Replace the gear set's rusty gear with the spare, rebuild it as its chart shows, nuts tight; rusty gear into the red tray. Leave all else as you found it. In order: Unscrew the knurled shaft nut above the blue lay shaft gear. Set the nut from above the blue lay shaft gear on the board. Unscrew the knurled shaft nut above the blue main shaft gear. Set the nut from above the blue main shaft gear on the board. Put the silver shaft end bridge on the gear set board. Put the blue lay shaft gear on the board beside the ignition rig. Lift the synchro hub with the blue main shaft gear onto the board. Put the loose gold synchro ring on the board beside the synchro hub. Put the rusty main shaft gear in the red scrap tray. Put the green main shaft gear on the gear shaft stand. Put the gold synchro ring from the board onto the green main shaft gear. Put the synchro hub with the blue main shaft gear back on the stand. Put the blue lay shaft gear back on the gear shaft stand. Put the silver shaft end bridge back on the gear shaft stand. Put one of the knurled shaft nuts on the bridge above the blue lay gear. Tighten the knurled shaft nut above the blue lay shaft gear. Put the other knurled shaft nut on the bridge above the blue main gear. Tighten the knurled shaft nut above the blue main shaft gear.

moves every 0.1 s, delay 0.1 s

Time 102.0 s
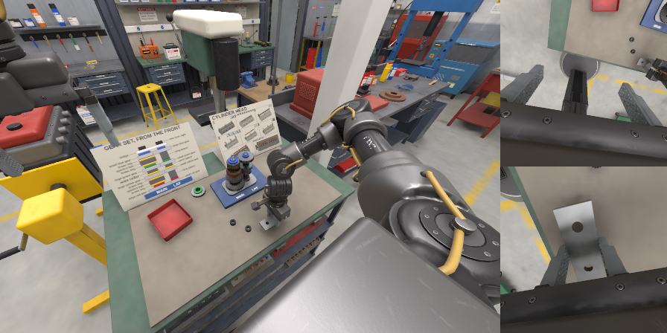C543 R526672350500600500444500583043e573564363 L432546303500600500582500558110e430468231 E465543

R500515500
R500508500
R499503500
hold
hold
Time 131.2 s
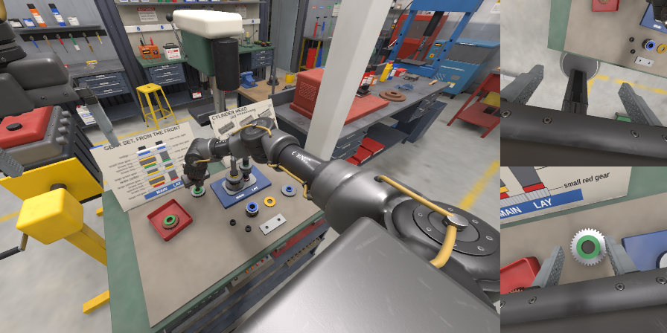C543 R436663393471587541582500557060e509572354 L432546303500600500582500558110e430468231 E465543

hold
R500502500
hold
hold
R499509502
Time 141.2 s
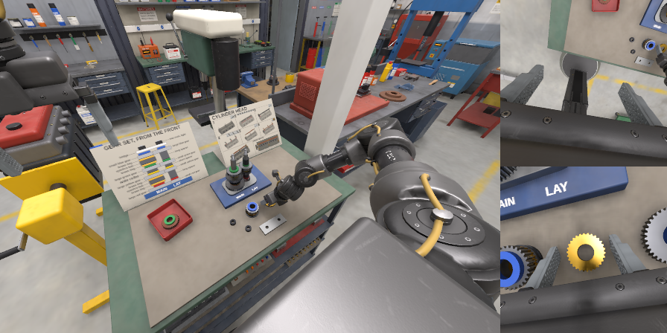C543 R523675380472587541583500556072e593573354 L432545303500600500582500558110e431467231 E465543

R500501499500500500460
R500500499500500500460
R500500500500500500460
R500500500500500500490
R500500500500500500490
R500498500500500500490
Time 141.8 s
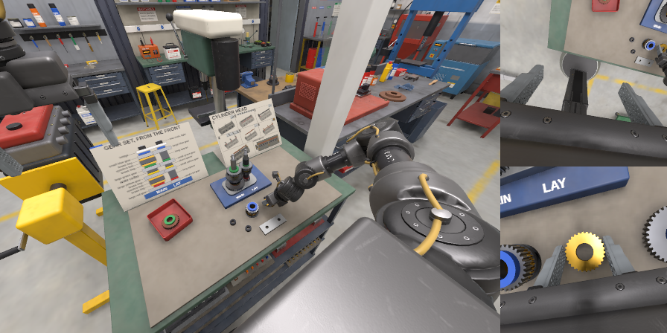C543 R523676380472587541583500556055e593574354 L432545303500600500582500558110e431467231 E465543

R500489500
R499476501
R497457502
R494442505
R489433510e502466503
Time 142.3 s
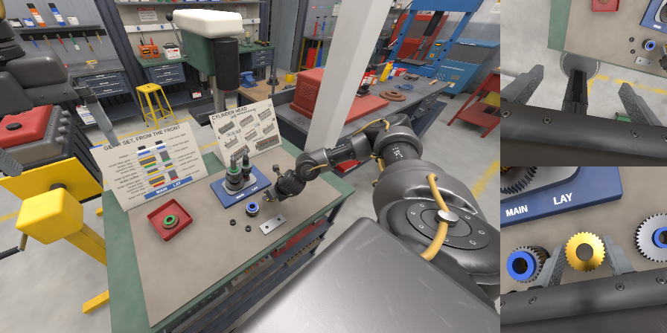C543 R522664381472586541583500556055e595569353 L432545303500600500582500558110e431467231 E465543

R485432515e494465506
R482431519e489465507
R480433520e485466508
R477436520
R472443520
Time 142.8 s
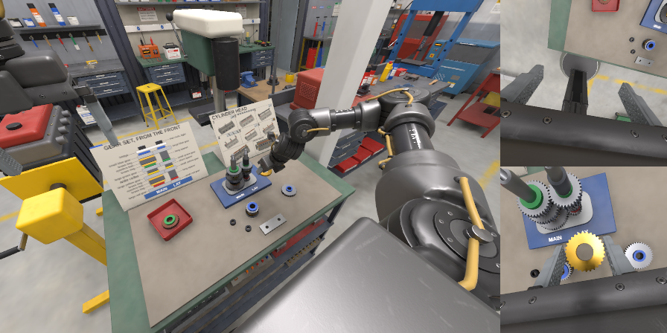C543 R515630389472586541583500556055e594553356 L432545303500600500582500558110e431468231 E465543

R461460519
R450479518
R442495518
R442503517
R455505512
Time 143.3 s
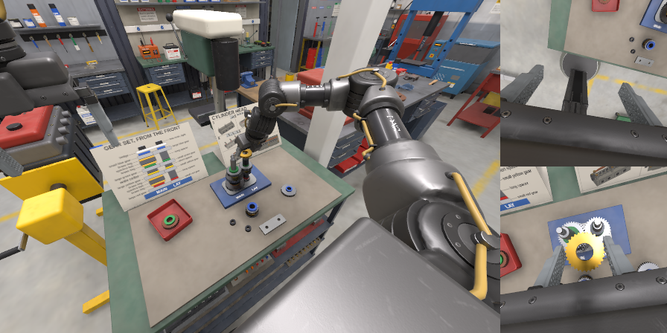C543 R492617398472587541583500556055e573543363 L432545303500600500582500558110e431468231 E465543

R469504507
R486501502
hold
hold
hold
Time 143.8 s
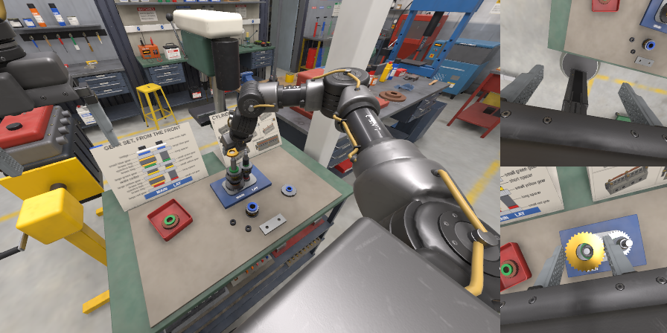C543 R481619401472587541583500556055e559544365 L432545303500600500582500558110e430468231 E465543

hold
hold
R500509500
R501518500e498507501
R501522500
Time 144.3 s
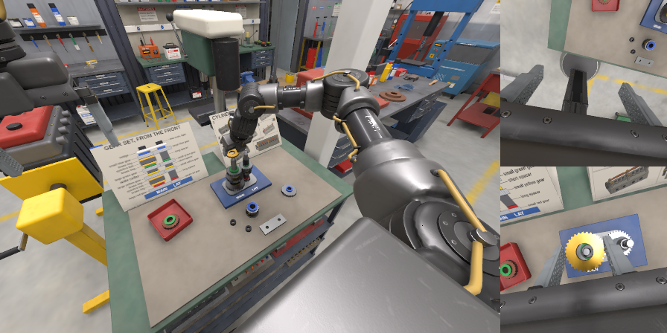C543 R481621401472587541583500556055e559545365 L432545303500600500582500558110e431468231 E465543

R500517500
R500515499
R500512499
hold
hold
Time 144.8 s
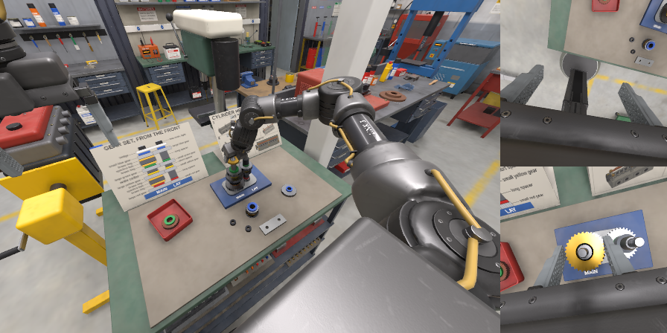C543 R481630401472587541583500556055e559550365 L432546303500600500582500558110e431468231 E465543

R500499500
hold
hold
R500508499
R500518499
R500525500
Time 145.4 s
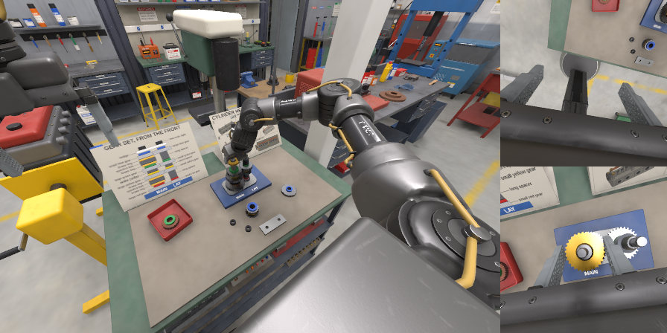C543 R481632401472587541583500556055e558551365 L432545303500600500582500558110e431468231 E465543

R500525500
R500519499
R500512499
R499505499
hold
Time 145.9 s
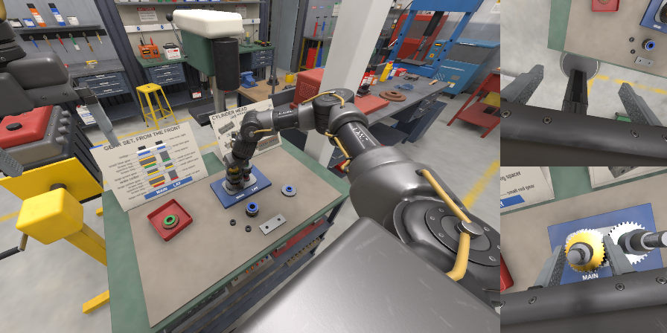C543 R481641401472587542583500556055e557557365 L432545303500600500582500558110e430468231 E465543

hold
hold
R500501500500500500510
R500501500500500500506
hold
hold
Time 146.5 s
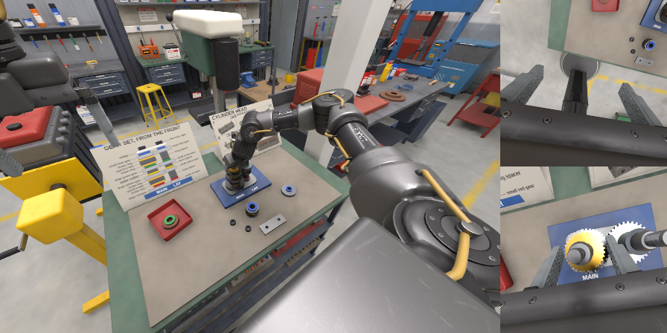C543 R481642401472586542583500556061e557557365 L432545303500600500582500558110e430468231 E465543

R501499499
R504495494
R508490487
R515485476
R522483467e522486499
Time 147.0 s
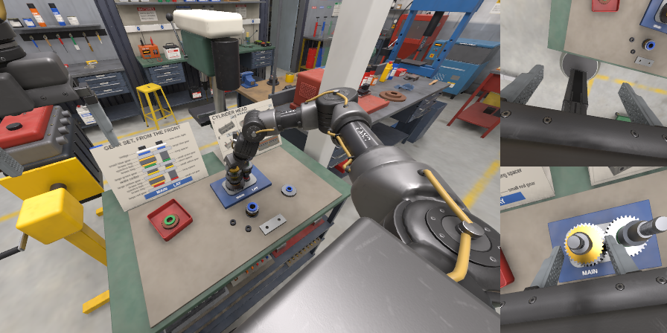C543 R483639398472586542583500556061e559556365 L432546303500600500582500558110e431468231 E465543

R525489461500499500500
R526500457500496500515
R526519455499492499500
R526536454499488499500
R522548460499486500500
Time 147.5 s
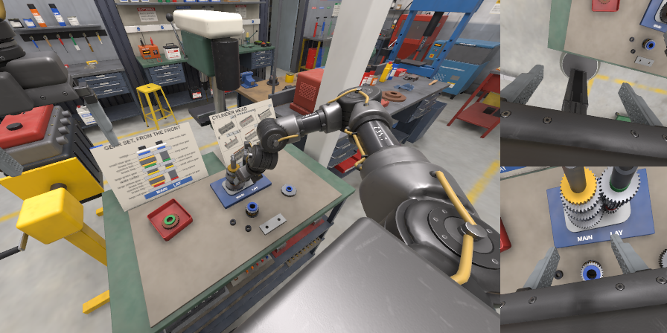C543 R496640377469587540579500562076e572555364 L432545303500600500582500558110e431468231 E465543

R517550469500486500500e526533489
R510543482500489500500e518526492
R504531493500493501500
R500517499
R499506500
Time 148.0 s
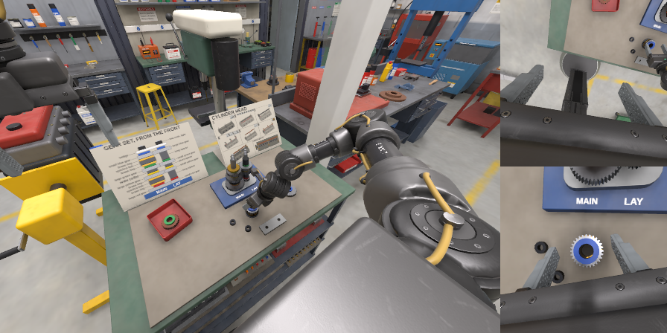C543 R502661366463587533566500575076e582569359 L432545303500600500582500558110e430468231 E465543

R499500500500500500500
hold
hold
R500508499
R500516499
